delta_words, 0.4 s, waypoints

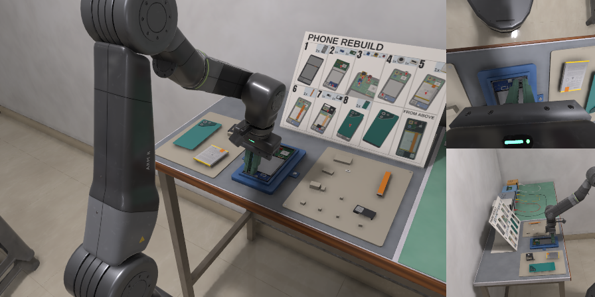R 39 575 740, -15 98 10, -80 -18 57, 8. Base. Camera 602, -3 57 82, 100 6 0

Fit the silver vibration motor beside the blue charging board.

R away 1 open 15 B500500500
